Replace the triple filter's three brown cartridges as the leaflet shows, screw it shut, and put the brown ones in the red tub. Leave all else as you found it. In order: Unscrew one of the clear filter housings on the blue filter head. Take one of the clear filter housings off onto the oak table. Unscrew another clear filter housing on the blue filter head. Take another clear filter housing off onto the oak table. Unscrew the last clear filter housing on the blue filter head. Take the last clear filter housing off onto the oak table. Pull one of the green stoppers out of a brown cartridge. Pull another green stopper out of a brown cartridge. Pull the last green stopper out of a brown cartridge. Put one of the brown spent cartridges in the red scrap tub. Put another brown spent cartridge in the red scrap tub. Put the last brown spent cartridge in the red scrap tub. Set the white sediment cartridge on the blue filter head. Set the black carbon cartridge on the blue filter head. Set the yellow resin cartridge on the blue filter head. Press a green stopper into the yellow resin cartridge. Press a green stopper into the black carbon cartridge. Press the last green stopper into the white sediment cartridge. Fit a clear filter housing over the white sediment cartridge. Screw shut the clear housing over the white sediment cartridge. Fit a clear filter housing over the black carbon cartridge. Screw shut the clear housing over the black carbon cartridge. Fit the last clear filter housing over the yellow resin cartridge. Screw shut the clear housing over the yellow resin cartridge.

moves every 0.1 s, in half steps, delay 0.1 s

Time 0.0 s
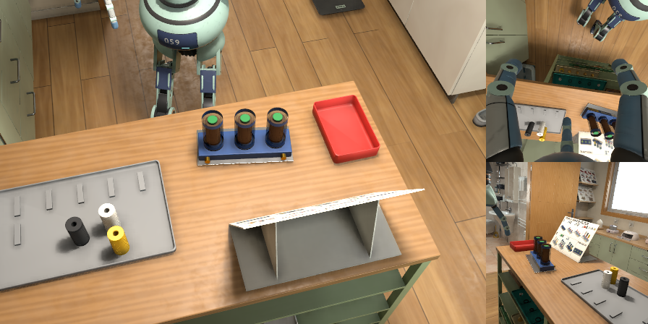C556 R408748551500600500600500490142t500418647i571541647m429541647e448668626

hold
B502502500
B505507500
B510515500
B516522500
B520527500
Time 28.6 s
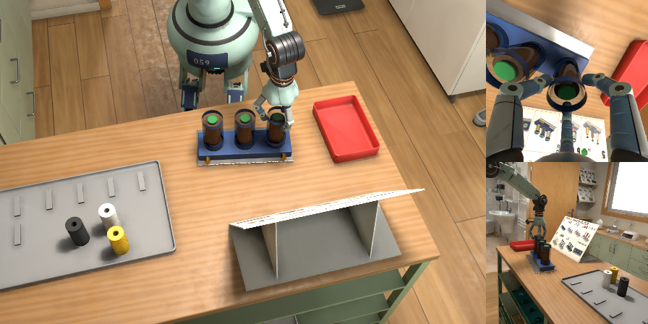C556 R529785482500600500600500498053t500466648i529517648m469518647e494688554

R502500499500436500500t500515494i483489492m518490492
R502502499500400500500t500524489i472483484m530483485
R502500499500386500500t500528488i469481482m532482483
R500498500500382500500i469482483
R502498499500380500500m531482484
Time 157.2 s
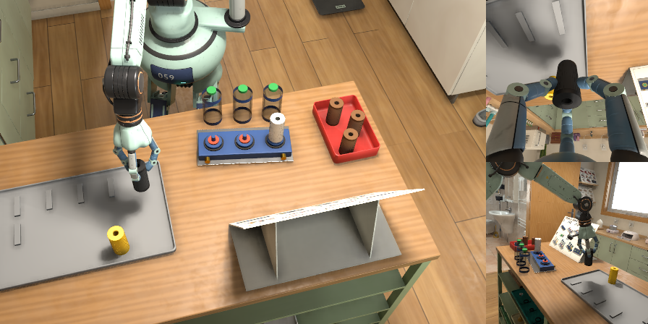C556 R444778437502596471590486460034t500475646i522512645m479512645e443685536

R600484571504480501500
R600486571504480499500
R600488571504482499500
R600492571504482499500
R603496573504480499500
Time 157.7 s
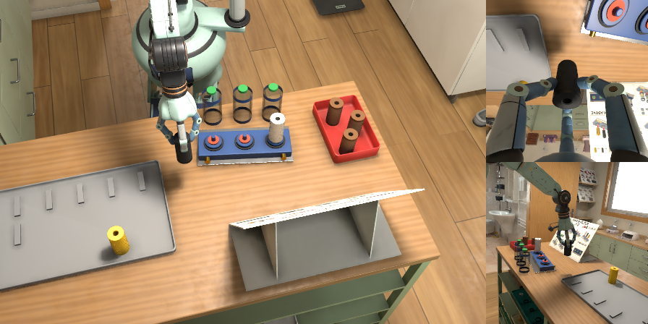C556 R471774456506596474596487476034t500475646i522512645m479512645e450677550

R603500573503480501500
R600504571503480501500
R600512571504480499500
R597524566504482499500
R578534554502484499500
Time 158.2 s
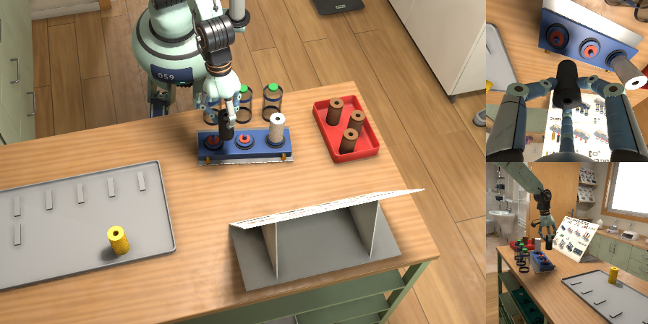C556 R498777476510597477599488493034t500475646i522512645m479512645e455674557

R552544535502486499500
R525536517m523484487
R508518506
hold
hold
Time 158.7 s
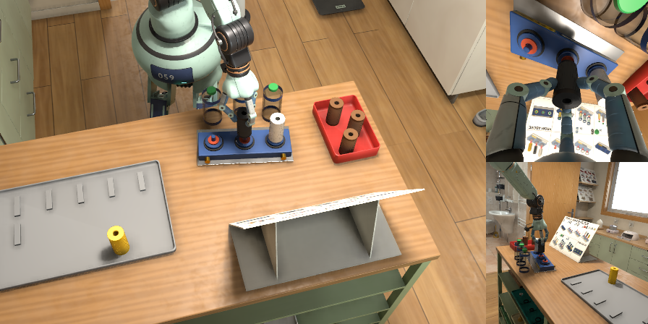C556 R505784481511597478599488499034t500475646i522512645m478512645e458676555

hold
R503502497503500501500
R505506496506500504500
R503508497
R501510497
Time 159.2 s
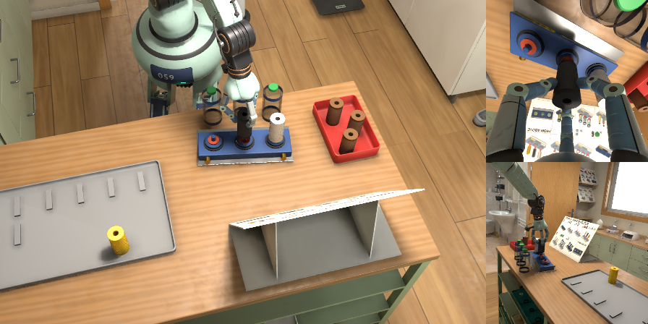C556 R506785480510598481599490499034t500475646i522512645m478512645e459677553

R500510500
R500510500
R500510500
R500510500
R500508500
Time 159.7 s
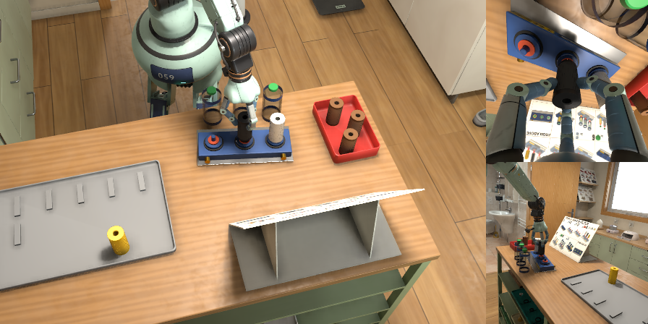C556 R506788480510598481599490499034t500475646i522512645m478512645e460677552

R500508500
R500510500
R500510500
R500510500t500522489m523485487
R500508500
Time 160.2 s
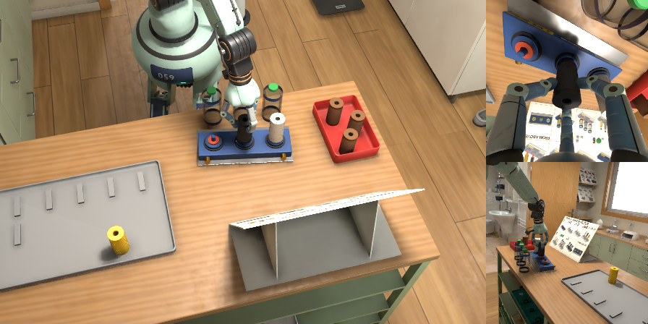C556 R506790480510598481599490499034t500475646i522512645m478512645e461678550

hold
R500500500
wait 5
Rt500511495i487492494m512492495
Rt500501500i499500500m501500500
Rt500498500i502501500m498501500
Rt500496500i503502500m497502500
Rt500490500i508504500m492504500
